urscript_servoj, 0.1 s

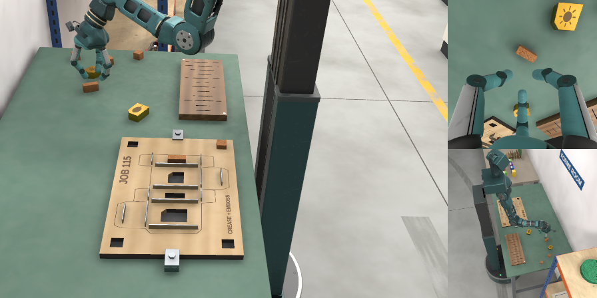R joints 31 8 100 31 -83 131, 439 -151 80, 0 1 -100, -93 -37 0, 41, tips 0 -29 153, 25 15 152, -25 14 152. Torso joints 839. Base. Camera 170 1274 853, -7 -80 -59, -100 5 6
servoj([0.5460, 0.1452, 1.7462, 0.5466, -1.4466, 2.2778])
rq_move(184)
set_thumb([0.000, -0.029, 0.153])
set_index([0.025, 0.015, 0.152])
set_middle([-0.025, 0.014, 0.152])
set_torso([0.839])
set_base([0.000, 0.000, 0.0000])

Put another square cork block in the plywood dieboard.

servoj([0.6786, 0.2515, 1.5966, 0.5545, -1.4160, 2.2294])
set_thumb([0.000, -0.028, 0.152])
set_index([0.025, 0.014, 0.153])
set_middle([-0.025, 0.015, 0.152])
set_base([0.000, 0.000, 0.0003])
